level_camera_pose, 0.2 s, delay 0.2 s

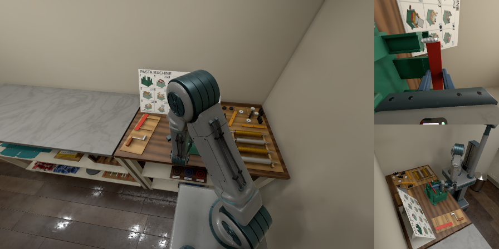R 31 528 473, 28 3 96, 1 -100 3, 27. Base. Camera 657, 0 75 66, 100 0 0
R508632368528503596501400503027 B500500500

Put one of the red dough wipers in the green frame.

R508634368527503596500400503000
